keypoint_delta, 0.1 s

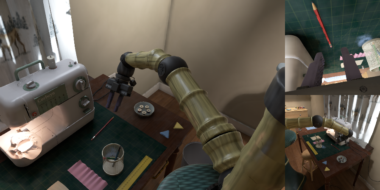R -86 706 752, -29 80 -53, 87 -1 -49, 32. Camera 812, 5 64 77, 100 -7 0

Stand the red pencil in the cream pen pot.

R491517510500499499500499500
